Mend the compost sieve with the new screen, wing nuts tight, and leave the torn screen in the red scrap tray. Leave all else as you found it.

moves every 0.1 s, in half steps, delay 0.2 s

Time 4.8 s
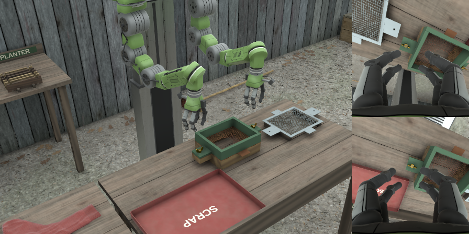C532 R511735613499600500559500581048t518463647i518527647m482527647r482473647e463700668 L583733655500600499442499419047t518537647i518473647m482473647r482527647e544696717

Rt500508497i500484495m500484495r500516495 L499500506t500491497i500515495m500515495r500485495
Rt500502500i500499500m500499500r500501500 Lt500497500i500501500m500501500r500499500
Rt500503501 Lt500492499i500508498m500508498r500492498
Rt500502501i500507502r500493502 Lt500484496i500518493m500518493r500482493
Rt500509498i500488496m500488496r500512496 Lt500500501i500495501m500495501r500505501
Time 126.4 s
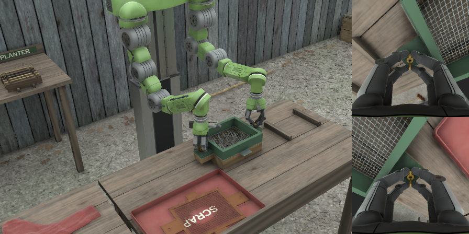C532 R516767612500600500474500403003t518491647i518510647m482509647r482491647e468732666 L585767659500600500400500502003t518508646i518490647m482490647r482509646e542706723

R495490503500440500500t500498500m500503500 L497490503500436500500t500502500i500498500m500498500r500502500
R498498501500412500500 L500498502500410500500t500502500r500502500
R498500501500392500500t500499500i500501500 L500500502500392500500
R500498502500382500500 L500498502500382500500m500499500
R498498501500382502500 L500498502500380500500
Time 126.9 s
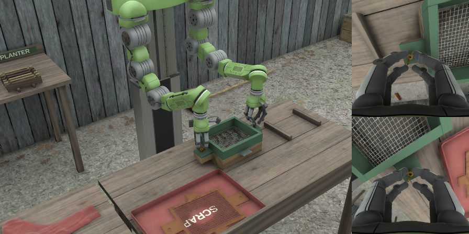C532 R516763612500600500519500402008t518488647i518512646m482513646r482487646e467728666 L585763659500600500410500456008t518512646i518488646m482488646r482512646e542708723

R498498501500382500500e500494500 L498498501500382500500e503510497
R500498502500382500500 L498498501500382500500
R498498501500380500500 L500498502500380500500
R498498501500380500500 L500498502500380500500
R498498501500382500500 L500498502500382500500
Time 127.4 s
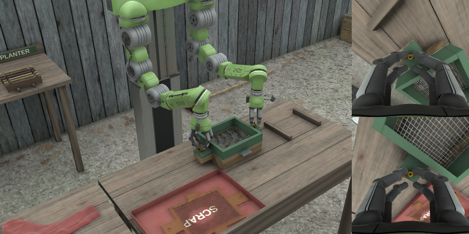C532 R516763612500600500593500463009t518487647i518512646m482513646r482487646e467725666 L585763659500600500488500401009t518513646i518488646m482488646r482513646e543712722

R500498502500382500500 L498498501502382500500
R500498502500380500500 L498498501502382500500
R498498501498380500500 L498500501500380500500
R498498501498380500500 L500498502500380500500
R498498501500382500500 L499498504500382500500
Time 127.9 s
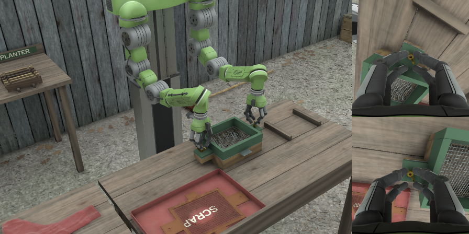C532 R516763612500600500565500576009t518487647i518513646m482513646r482487646e466721667 L586763659500600500590500456009t518513646i518488646m482487646r482513646e543717721

R500498502500382500500 L500498502500382500500
R498498501500384500500 L500498502500384500500
R498498501500402500500 L500498502500400500500
R498498501500426500500 L498498501500424500500
R500498502500460500500 L498498501500458500500
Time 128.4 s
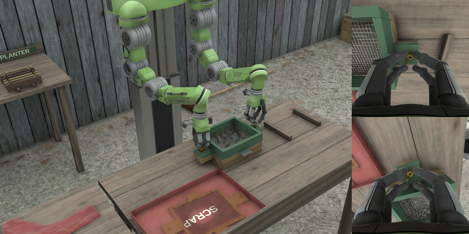C532 R516763613500600500471500596009t518487647i518513646m482513646r482487646e465716668 L586762659500600500585500553009t518513646i518488646m482487646r482513646e544722720

R500498502498486500500 L500498500500486500500
L500500502
hold
hold
hold
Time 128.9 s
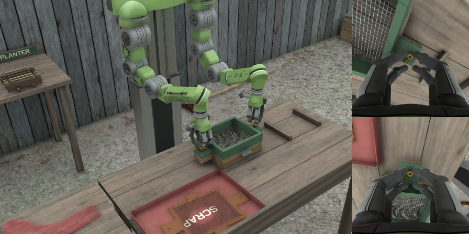C532 R516762612500600500431500573009t518487647i518513646m482513646r482487646e465715669 L586762659500600500552500586009t518513646i518488646m482487646r482513646e544724720

R498504501t500505500i500496500m500495500r500504500 L498504501t500496500i500504500m500504500r500496500
R498510501 L498510501
R498516501t500505500r500504500 L500514502t500496500r500496500
R500518502t500505500i500496500m500495500r500505500 L500516502500504500500t500496500i500504500m500504500r500496500
Ri500496500m500495500 L500512502500522500500t500496500i500504500m500504500r500496500
R500502500500506500500r500505500 L498506500500548500500t500496500i500504500r500496500
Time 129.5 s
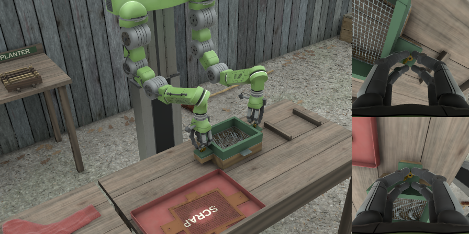C532 R516765613500600500431500573001t518492647i518509646m482509647r482490646e465716669 L586765659500600500552500585002t518509646i518491646m482491646r482509646e544725720

R498502501500534500500t500502499m500497499r500503499 L498504501500578500500t500498499i500503499m500502499r500497499
R498502501500568500500t500505498i500494498m500494497r500506497 L497504503500602500500t500492497i500512495m500510496r500488495
R498502501500594500500r500506497 L497502503500612500500t500487493i500519490m500517491r500481490
R498502501500610500500 L497502503500612500500t500486493i500520489m500519490r500480489
R498502501500618500500 L497502503500612500500
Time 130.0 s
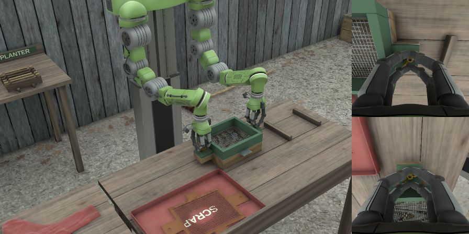C532 R516766612500600500445500584000t518494647i518508647m482506647r482493647e465718669 L586766659500600500584500555000t518506647i518493647m482494646r482507647e544724721

R498502501500620500500 L499500504500614500500m500518491r500481490
R498500501500620500500 L499500504500614500500
R498500501500618500500i500495498 L499500504500612498500i500519490
R498500501500620500500m500495498r500504498 L499500504500612498500
R497500503500620500500 L499500504500612500500
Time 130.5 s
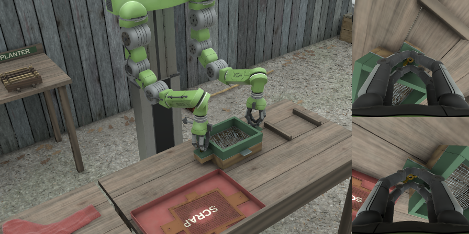C532 R516767612500600500546500589000t518495647i518508647m482506647r482494646e465722668 L586766659499600500589500454000t518505646i518494646m482495645r482505646e543720721

R500500502500618498500t500503498 L499502504500614500500
R500500502500620498500 L500500502498614500500
R498500501500620500500i500496498m500495498 L500500502500612500500t500490495i500515492m500513493r500485492
R500500502500618500500 L500500502500612500500t500487493i500519490m500518491r500481490
R500500502500618500500m500496498r500503499 L500500502500612500500
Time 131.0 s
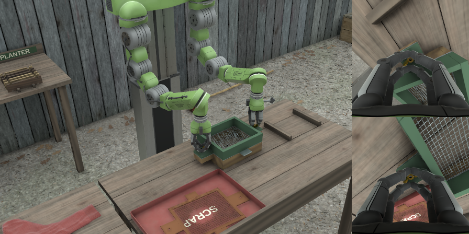C532 R516767612500600500599500486000t518495647i518507647m482506647r482494646e466727667 L585767659500600500493500400000t518505646i518494646m482495645r482506646e543716722

R498500501500620500500e501506494 L500500502498612500500
R498500501500620498500 L500500502498614500500
R498498501500616498500m500496498r500503498 L500500502500610500500
R498498501500604500500 L500500502500590500500
R498498500500584500500 L500500502500562500500
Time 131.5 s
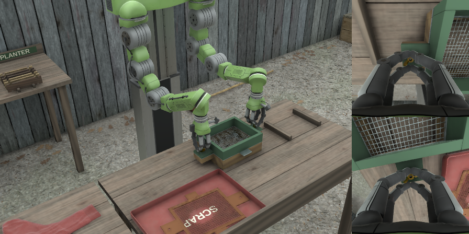C532 R516767613500600500541500409000t518495646i518507646m482506647r482494646e467730666 L586767659500600500415500447000t518505646i518494646m482496645r482506646e542711723

R498498501500550500500 L498500501500534500500t500489495i500517492m500515493r500483492
R498498501t500503498 Lt500488494i500518491m500516492r500481491
Ri500497498 Lt500489495i500517492m500515493r500483492
Lt500491496i500515493m500513494r500485493
Rt500503499 Lt500489494i500517491m500515492r500483491
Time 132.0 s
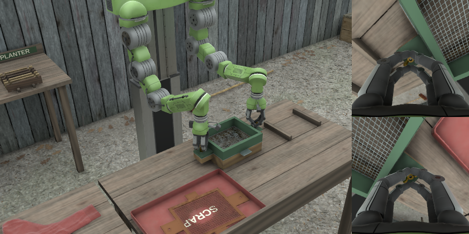C532 R516767613500600500469500405000t518495646i518507646m482506646r482493646e467731666 L586767659500600500400500506000t518504646i518494646m482495646r482506646e542709723

Ri500497499 Lt500488494i500519490m500517491r500481490
Rt500502499 Lt500487493i500520489m500518490r500480489
Lt500491496i500514493m500512494r500486493
R496498501 Lt500495498i500509496m500507497r500491496
hold
Lt500493497i500512495m500510496r500489495
Lt500491496i500514494m500512495r500487494
R498496501500488500500 L500496502500484500500t500492496i500513494m500511495
R498490501500464500500 L500490502500456500500t500494498i500510496m500508497r500491496
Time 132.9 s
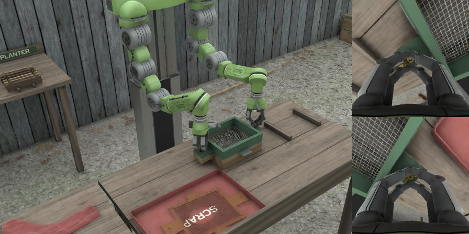C532 R516767612500600500470500405000t518494646i518507646m482506646r482493646e467731666 L586767659500600500400500505000t519505646i518493647m482495646r482506647e542709723

R498484501500432500500 L500482502500424500500t500493497i500511495m500509496r500490495
R500478500500402500500 L498478501500398500500t500492496i500513494m500511495r500487494
R500482502500386500500 L498482501500386498500t500490495i500515493m500514494r500485493
R500490502500382500500r500503499 L500492500500382498500t500489494i500517491m500515492r500483491
R498496501500382500500 L500498502500382500500t500488493i500519490m500517491r500482490
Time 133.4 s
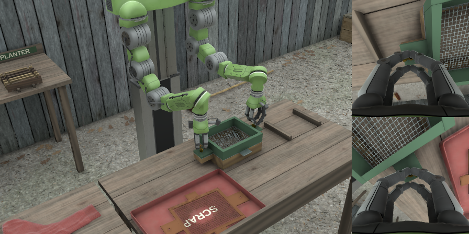C532 R516764612500600500518500402000t518494646i518507646m482506646r482493646e467728666 L586764659499600500411500454000t519505647i518494647m482495646r482506647e542710723

R498498501500382500500 L500498502500382500500t500487493i500521489m500519490r500480489
R500498502500380500500 L500498502500380500500t500493497i500512495m500510496r500489495
R500498502500382500500 L498500501500382500500t500498499i500505498m500503499r500496498
R498500501500382500500 L498500501500382500500t500498499i500504498
R498500501500382500500 L498498501500382500500t500498498m500503498r500496498
